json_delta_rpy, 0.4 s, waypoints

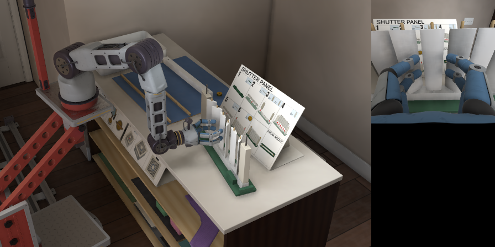R 581 -517 145, 94 -33 -1, -33 -94 0, 52, tips 18 -34 146, 18 34 146, -18 34 146, -18 -34 147. Base. Camera -586 -1760 1404, 51 63 -58, 78 -63 0

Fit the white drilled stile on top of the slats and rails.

{"arm": {"position": {"x": -38.8, "y": -1.5, "z": 35.5}, "rotation": {"roll": -5.5, "pitch": 9.9, "yaw": 2.1}, "thumb": {"thumb_x": 0.0, "thumb_y": -0.2, "thumb_z": 0.0}, "index": {"index_x": 0.0, "index_y": -0.2, "index_z": 0.1}, "middle": {"middle_x": 0.0, "middle_y": -0.3, "middle_z": 0.1}, "ring": {"ring_x": 0.0, "ring_y": -0.4, "ring_z": 0.0}}, "base": {"forward": 0.1, "left": 0.2, "turn_left": 0.0}}
